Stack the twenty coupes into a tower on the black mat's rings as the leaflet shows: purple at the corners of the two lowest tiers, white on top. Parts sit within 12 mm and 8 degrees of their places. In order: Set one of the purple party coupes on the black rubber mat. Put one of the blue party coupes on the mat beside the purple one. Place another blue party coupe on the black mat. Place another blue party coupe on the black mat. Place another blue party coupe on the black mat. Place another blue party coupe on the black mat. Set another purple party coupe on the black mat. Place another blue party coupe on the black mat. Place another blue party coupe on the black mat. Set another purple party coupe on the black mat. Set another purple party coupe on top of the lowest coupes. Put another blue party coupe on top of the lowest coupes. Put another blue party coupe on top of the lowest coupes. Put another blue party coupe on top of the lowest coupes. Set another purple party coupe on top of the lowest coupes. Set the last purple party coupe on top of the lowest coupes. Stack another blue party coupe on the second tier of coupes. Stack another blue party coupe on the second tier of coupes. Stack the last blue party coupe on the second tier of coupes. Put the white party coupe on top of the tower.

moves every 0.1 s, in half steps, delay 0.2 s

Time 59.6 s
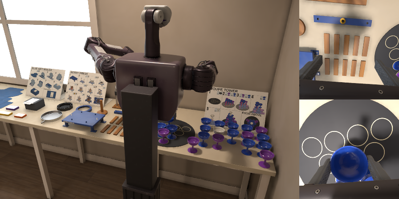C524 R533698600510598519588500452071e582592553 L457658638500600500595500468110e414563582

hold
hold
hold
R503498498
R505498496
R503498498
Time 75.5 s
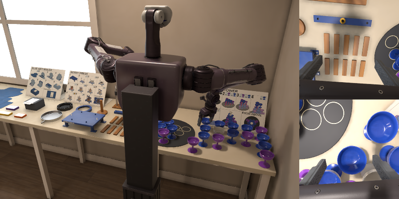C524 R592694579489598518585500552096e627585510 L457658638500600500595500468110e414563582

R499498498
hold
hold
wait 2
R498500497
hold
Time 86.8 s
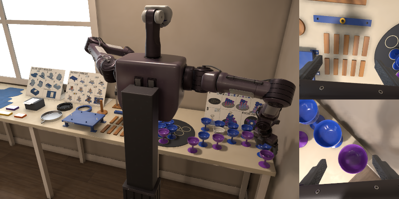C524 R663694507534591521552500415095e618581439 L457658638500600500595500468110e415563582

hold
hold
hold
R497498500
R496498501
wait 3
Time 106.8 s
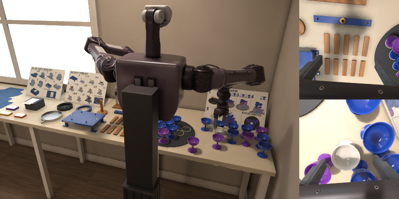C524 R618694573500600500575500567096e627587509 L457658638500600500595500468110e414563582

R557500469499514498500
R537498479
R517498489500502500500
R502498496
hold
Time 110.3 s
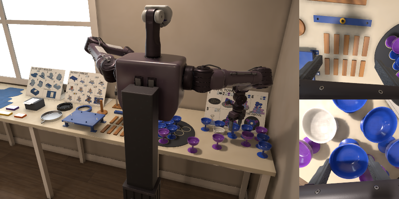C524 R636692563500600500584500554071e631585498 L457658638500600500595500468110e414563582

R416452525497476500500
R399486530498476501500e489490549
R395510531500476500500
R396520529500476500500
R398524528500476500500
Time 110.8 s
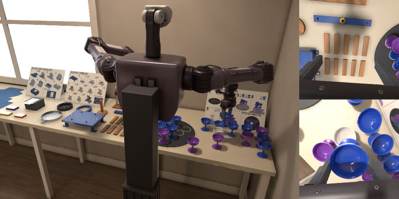C524 R619676568500600500571500570071e630580500 L457658638500600500595500468110e414563582

R398526528501476502500
R398526528501476502500
R398526528500476500500
R399526530500476500500
R399526530501476502500e443514577
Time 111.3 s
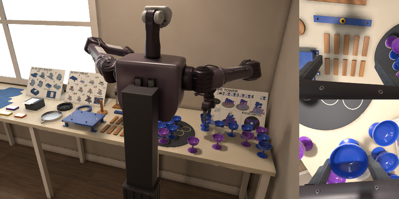C524 R590683577500600500553500585071e623583518 L457658638500600500595500468110e414563582

R401528529501476502500
R408532525502482499500
R420538521502490499500
R450536513501496502500
R478532504
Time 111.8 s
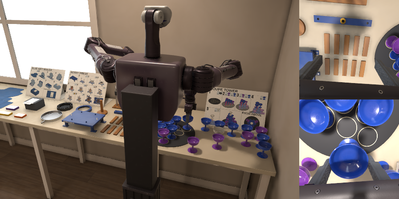C524 R562692586501600499534500594071e607588538 L457658638500600500595500468110e414563582

R496518498
R502504496
hold
hold
hold
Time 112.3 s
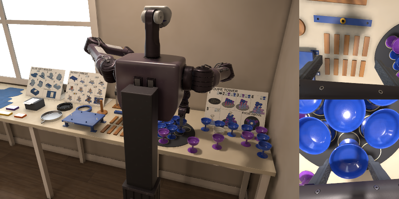C524 R555699588500600500532500595071e601593542 L457658638500600500595500468110e414563582

hold
R503500498
hold
hold
hold
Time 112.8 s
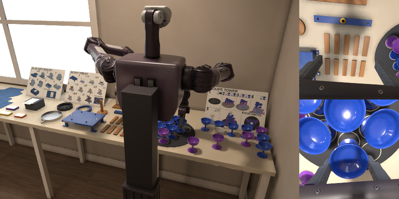C524 R555699588500600500532500595071e601593542 L457658639500600500595500468110e414563582

hold
R493510500
R487520503
R490522500
R496518501502500499510
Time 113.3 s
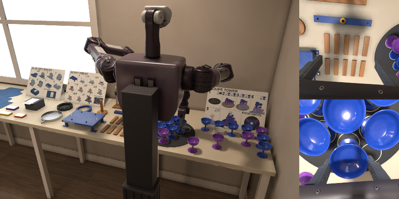C524 R554701588500600500532500595071e599594544 L457658638500600500595500468110e414563582

R499510498500500500509
hold
hold
hold
hold
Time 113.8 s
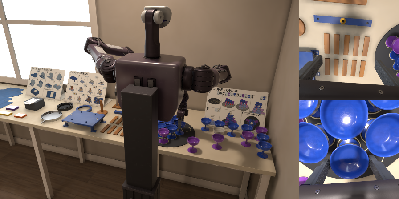C524 R553704589500600500532500595081e598596544 L457658638500600500595500468110e414563582

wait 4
R502482496
R502466493
R508456481501498502500
R513452462501496502516
R520464434502488506500
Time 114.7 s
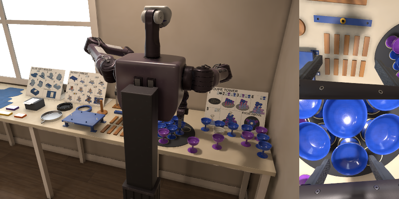C524 R553699588500600500532500595080e601592543 L457658639500600500595500468110e414563582

R525480415503482510500
R528494405503480513500
R528500402503478513500
R527504404501478514500
R526506406501478514500
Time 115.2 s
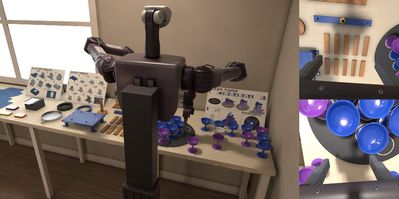C524 R558692570493600502520500598090e616589529 L457658638500600500595500468110e414563582

R527506411500480513500
R523504419500482510500e527492426
R516502439500488507500
R511502461
R504502479
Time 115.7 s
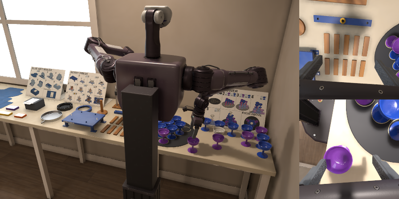C524 R566694545481598500499500600096e629588504 L457658638500600500595500468110e414563582

hold
hold
hold
R498514497
R495532496
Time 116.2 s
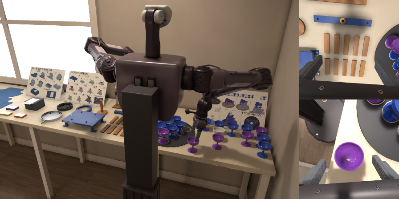C524 R567694540479598500498500600096e630587499 L457658638500600500595500468110e415563582

R493540498
R494540499500500500470
R497532500
R499520498
R500510497
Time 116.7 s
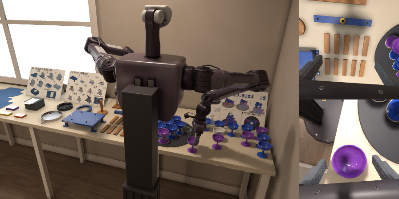C524 R566703540479598500498500600096e629592503 L457658638500600500595500468110e414563582

hold
hold
hold
R500500497500500500491
hold
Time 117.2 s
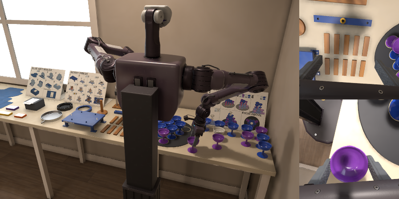C524 R565705541479598500498500600072e628593504 L457658638500600500595500468110e414563582

hold
R500484497
R502468499
R500452513
R499442528
R502442552
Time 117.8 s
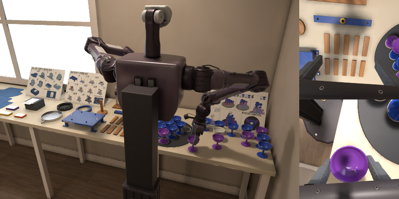C524 R566702541479598500498500600072e629591503 L457658638500600500595500468110e414563582

R503446576
R503454586e481472557
R503462589
R504464590
R504466590
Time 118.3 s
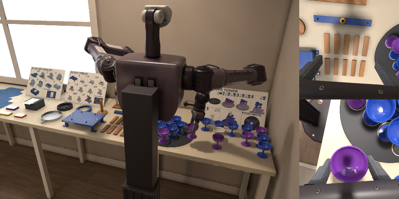C524 R566687557479598500498500600072e627585510 L457658638500600500595500468110e415563582

R503466589
R503468589
R504480593
R505496592
R503530576
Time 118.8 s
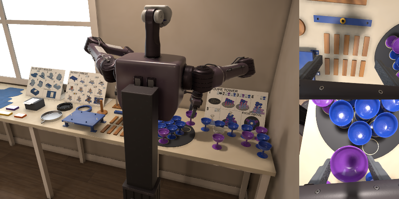C524 R567678586479598499498500600072e616580529 L457658638500600500595500468110e414563582

R502560559
R502576532
R502576509
R503562498
R504540495
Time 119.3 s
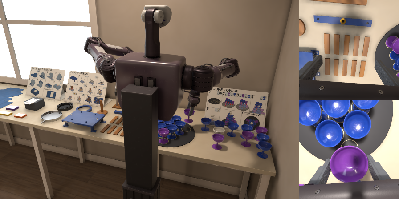C524 R567689603479598499498501600072e606587540 L457658639500600500595500468110e414563582

R501518494
hold
hold
hold
R492510493
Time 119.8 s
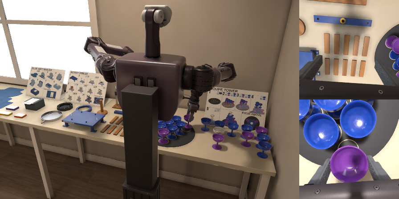C524 R568699603479598500498500600072e603592541 L457658638500600500595500468110e414563582

R484520492
R487522493
R495518494500500500510
R499510496500500500508
hold
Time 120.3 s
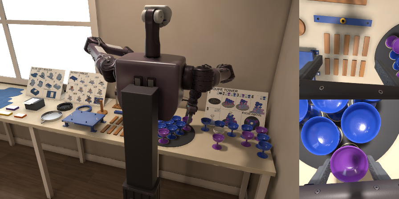C524 R565703602479598500498500600072e602594542 L457658638500600500595500468110e414563582

hold
hold
hold
hold
R500498497
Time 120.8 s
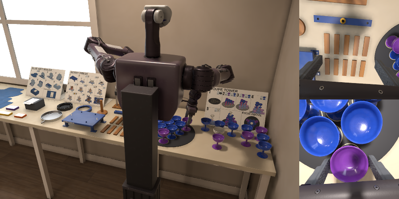C524 R565704602479598499498500600080e601595542 L457658638500600500595500468110e414563582

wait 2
R500480497
R504462495
R516452478500504500500
R531452458498510501516
R541464448498522501500
R546482442500532500500
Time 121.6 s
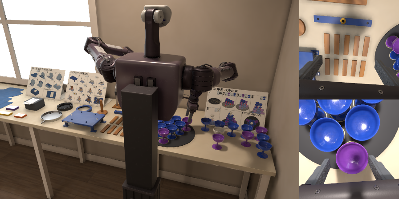C524 R567696599480598500500500600080e605591540 L457658639500600500595500468110e414563582

R548494441500536500500
R546498442500536500500
R545500440500536500500
R545502440500536500500
R546504442500536500500
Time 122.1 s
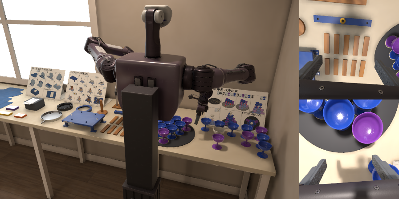C524 R581692582481598507534500594096e623589518 L457658638500600500595500468110e414563582

R546504442500536500500
R546502442500536500500
R546502442500536500500e517492437
R546502442500536500500
R546502442500536500500
